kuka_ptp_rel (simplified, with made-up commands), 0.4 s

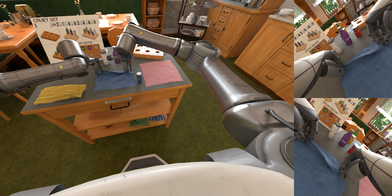R joints 80 30 -60 82 -130 81 -120, 696 30 844, 0 0 -100, 100 8 0, 0, tips 18 49 131, 25 62 134, 9 55 137, -11 53 131. L joints 67 61 -68 114 50 -71 70, 691 209 844, 0 0 -100, -100 6 0, 0, tips 21 -62 130, 25 -76 135, 6 -71 133, -11 -73 131. Torso joints 563. Base. Camera 131 -11 1254, 61 -10 -79, -17 -99 0

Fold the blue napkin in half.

R: PTP_REL {A1 3.35, A2 0.43, A3 1.27, A4 -1.93, A5 2.94, A6 1.58, A7 -2.05}
L: PTP_REL {A1 3.35, A2 1.11, A3 2.20, A4 0.01, A5 4.90, A6 -2.40, A7 -2.02}
